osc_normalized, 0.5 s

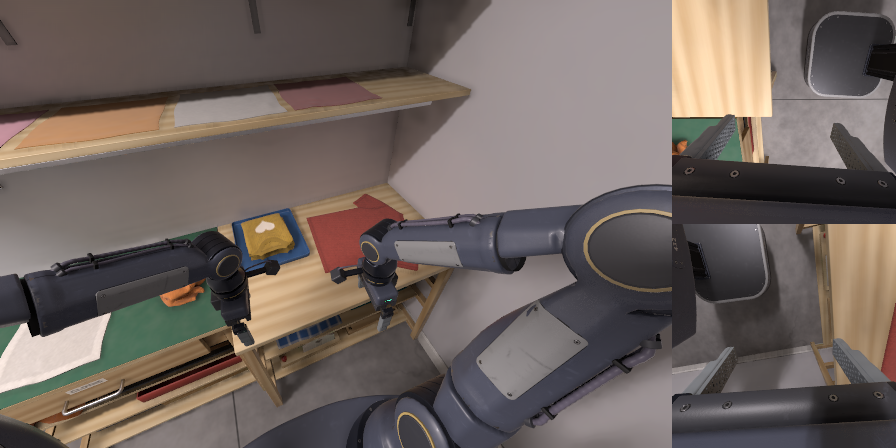R 318 -218 1023, 0 0 -100, 100 -4 0, 110. L 389 73 1023, 0 0 -100, -100 3 0, 110. Base. Head -20 43. Camera 47 -25 1587, 69 -25 -68, -34 -94 0

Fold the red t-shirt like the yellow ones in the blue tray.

[0.008, -0.010, -0.005, 0.000, 0.000, 0.000, -1.00, 0.008, -0.010, -0.002, 0.000, 0.000, 0.000, -1.00, 0.367, -0.555, 0.003, 0.000, 0.000]
